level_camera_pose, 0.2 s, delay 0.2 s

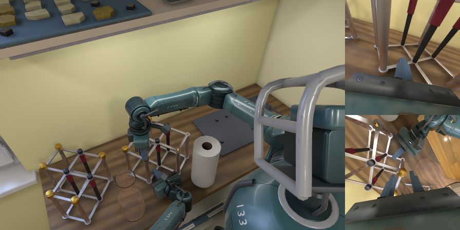R -108 696 541, 1 100 0, 9 0 -100, 37. L -82 880 579, -55 29 79, 82 0 57, 0. Base. Camera 906, -1 69 73, 100 1 0
R473674385501600500509500400037 L479720395445529579582500557000 B500500500

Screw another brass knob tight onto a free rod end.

R473680386500600500509500400036 L479722394446531578582500557000
